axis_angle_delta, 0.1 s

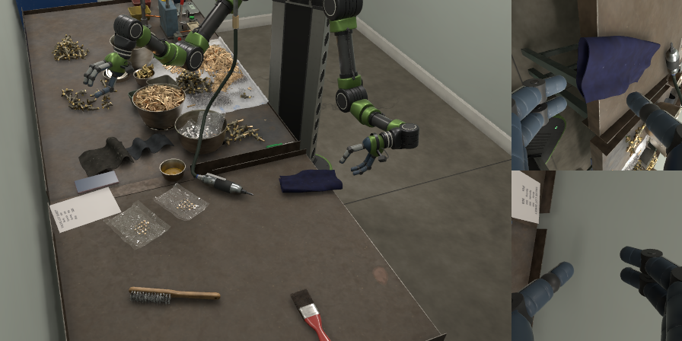R 827 -407 354, 89 -22 -39, 38 -9 92, 45, tips 0 -32 145, 12 31 146, -12 31 146. L 508 429 73, 41 -58 -70, 41 -57 71, 59, tips 0 39 145, 12 -38 146, -12 -38 146. Camera 2031 684 1286, -71 -29 -64, -40 92 2

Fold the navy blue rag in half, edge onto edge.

right position: 0.0 0.0 0.0; gripper: 4.6; thumb: 0.0 0.0 0.0; index: 0.0 0.0 0.0; middle: 0.0 0.0 0.0
left position: -0.6 0.9 -1.7; rotation: -0.81 -0.59 0.00 9.5; gripper: 5.9; thumb: 0.0 0.0 0.0; index: 0.0 0.0 0.0; middle: 0.0 0.0 0.0
